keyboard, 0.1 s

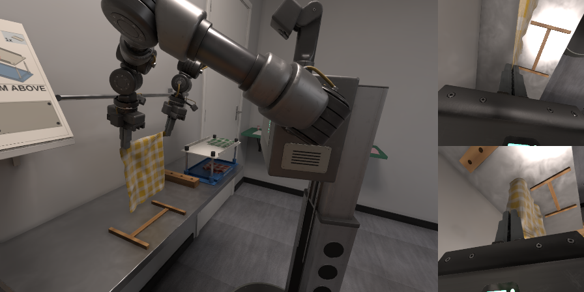R -202 211 884, -26 96 -7, 68 13 -72, 2. L -293 211 678, -14 97 18, 89 20 -40, 2. Base. Camera 487, 2 28 96, 100 -7 0

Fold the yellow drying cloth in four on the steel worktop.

R> k1 e2 x2
